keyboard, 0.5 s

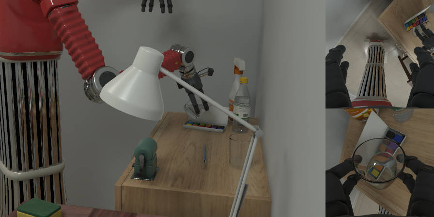R 149 374 1519, 33 84 43, 20 38 -90, 66, tips 18 -42 146, 18 40 147, -18 40 146, -18 -41 146. L -26 28 1741, 0 100 0, 57 0 -82, 126, tips 18 74 147, 18 -74 147, -18 -74 147, -18 74 147. Camera 487, 1 25 97, 100 -2 0

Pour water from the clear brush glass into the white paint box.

R> d8 f19 w29 i3 j11 x15
